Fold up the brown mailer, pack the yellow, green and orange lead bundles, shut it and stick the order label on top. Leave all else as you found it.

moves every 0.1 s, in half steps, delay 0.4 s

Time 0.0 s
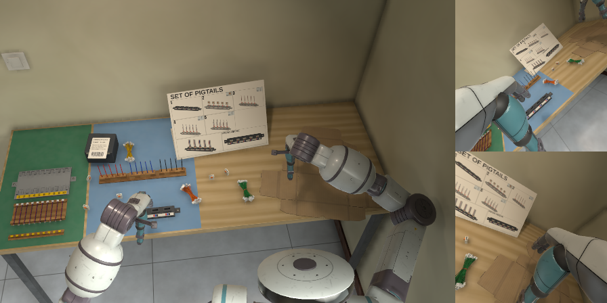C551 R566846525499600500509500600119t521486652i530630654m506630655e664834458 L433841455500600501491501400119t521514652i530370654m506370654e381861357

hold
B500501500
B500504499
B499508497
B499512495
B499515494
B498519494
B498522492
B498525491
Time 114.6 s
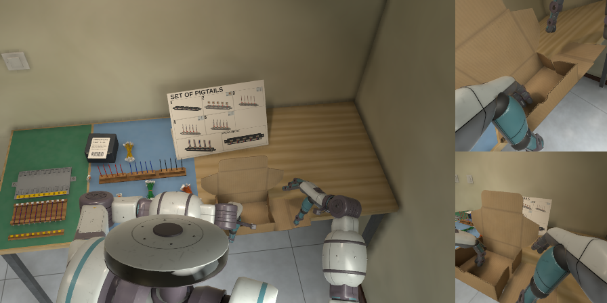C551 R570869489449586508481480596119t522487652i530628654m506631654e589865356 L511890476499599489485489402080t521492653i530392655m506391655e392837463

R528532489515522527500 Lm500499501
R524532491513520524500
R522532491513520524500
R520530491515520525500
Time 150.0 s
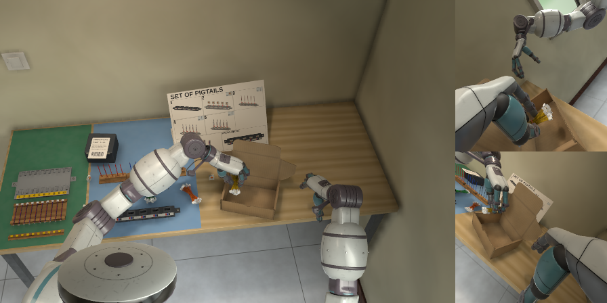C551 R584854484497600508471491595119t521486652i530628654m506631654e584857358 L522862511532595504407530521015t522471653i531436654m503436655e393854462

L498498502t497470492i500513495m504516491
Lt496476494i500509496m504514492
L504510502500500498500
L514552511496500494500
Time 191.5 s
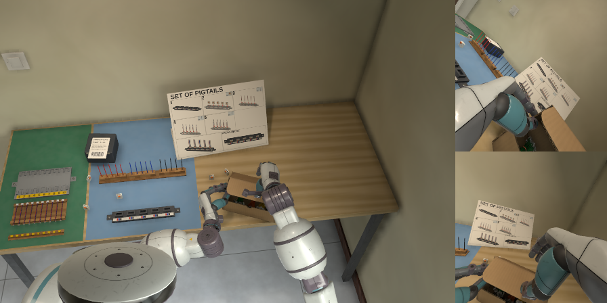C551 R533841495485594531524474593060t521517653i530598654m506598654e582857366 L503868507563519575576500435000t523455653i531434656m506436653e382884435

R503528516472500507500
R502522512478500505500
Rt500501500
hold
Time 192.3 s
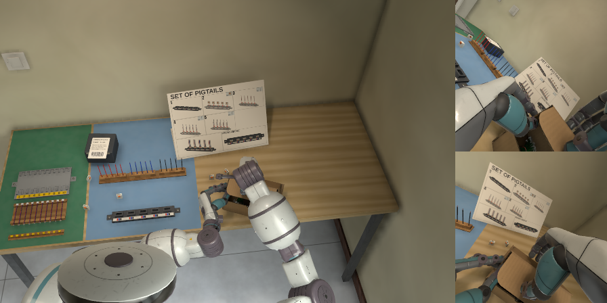C551 R523853504501600504521496598060t521517653i530598654m506598654e571853389 L503868507564519575576500435000t523455653i531434656m506436653e382884435

Lt500500499i500499500m500499500e500510488
L498500500t500501500
Li500499500m500499500
Lt500501500m500499500
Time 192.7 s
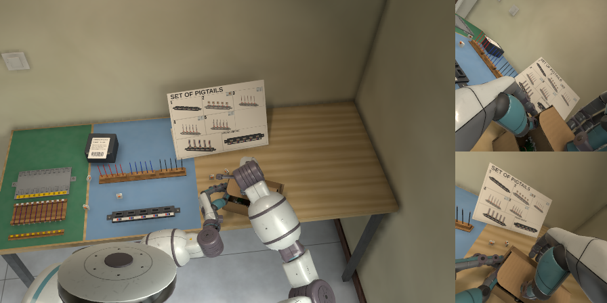C551 R524852504501600504521496598060t521517653i530598654m506598654e571853389 L503868507564519575576500435000t523455653i531434656m506436653e381884435

Li500498500m500498500
L496500494t500505500i500495500m500494501e498508488
L491498486t500509500i500489499m500490501e495516478
Rt500501501 L477496477500502500500t499511500i499487499m500487501e479516477
L463494471500504500500t499510500i499487500m500487501e457508482
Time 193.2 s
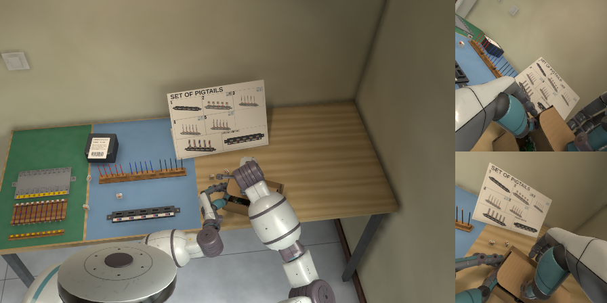C551 R524852504501600504521496598060t521518653i530598654m506598654e571853389 L503868507564519575576500435004t523458653i531432656m506434653e382885434

L439490484500516502500t499510500i500488500m500487501e413502477
L412482507500532506500t500510500i500489500m500488500e363496461
L411478521501540520500t500511500i500489500m500489500e351470483
Rt499500499 L437474528503538536500t500511500i500490500m500489500e373432531
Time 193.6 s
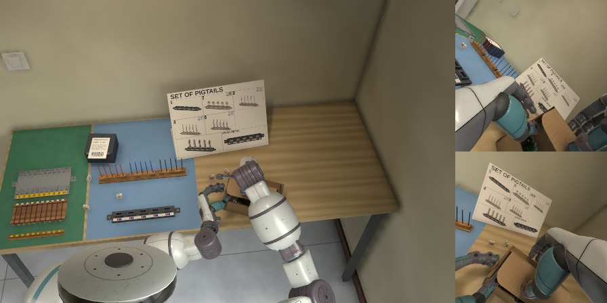C551 R524852504500600504521496598060t522518654i530598654m506598654e571853389 L500868503564520574575500434026t522468653i530420655m506422654e377888430

L467478533504534546500t500511500i500490500m500489500e410410563
Rt500499499 L487484534504528552500t500511500i500489500m500489500e441408572
L497486532504526556500t500511500i500489500m500489500e465410573
L501484530504524558500t500511500i500489500m500489500e483414569
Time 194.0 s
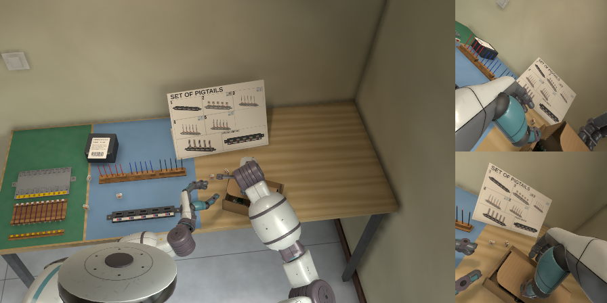C551 R523852504500600504521496598059t522518654i530598654m506598654e571853389 L485865503576525561562505421050t522479653i530408655m506408654e355885426

L505486530504524558500t500507500e494416568
L509488532506524556500t500503500e504418564
L511490534504524554500t500499500e510420560
L513490534502526554500e516420559
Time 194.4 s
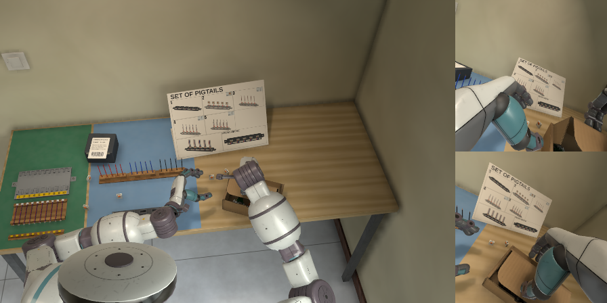C551 R524852504501600504521496598060t521518653i530598654m506598654e571853389 L481862510571555544534529410082t521494653i530392655m506392655e341863443

Rt500500501 L515490537502530554500e518420555
L517490537500536550500e520418551
L521492539496540546500
L524494543490542542500
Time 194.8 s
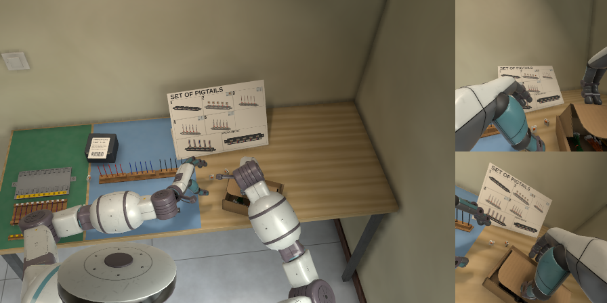C551 R524852504501600504521496598060t521518653i530598654m506598654e571853389 L482860516550578537504540409091t521499653i530387655m506387655e343846456

L528494545487544538500
L530496545485548531500
L534502545483552527500
L542508544483554523500
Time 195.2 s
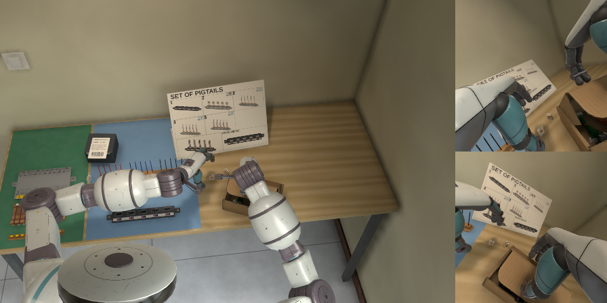C551 R524852504501600504521496598059t521518654i530598654m506598654e571853389 L485860524527593526465535413091t521498653i530387655m506387655e349829466

L553516540487556516500
Rt500499499 L561528534492558510500
L569544529496558504500
L577558521500556498500
